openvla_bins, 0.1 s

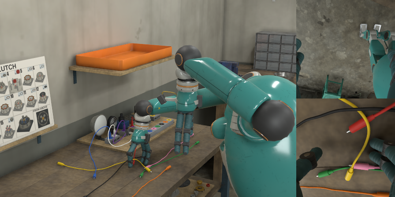R -45 271 1767, -11 99 11, 60 -2 80, 72, tips 0 -45 146, 12 44 146, -12 45 147. L 108 117 1193, 0 96 26, 25 -25 93, 126, tips 0 75 145, 12 -74 147, -12 -74 147. Base. Camera 752, 0 -96 -26

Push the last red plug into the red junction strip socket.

126 128 126 128 128 128 146 128 128 128 128 128 128 128 128 128 128 128 128 128 128 128 255 128 128 128 128 128 128 128 128 128 128 128 128
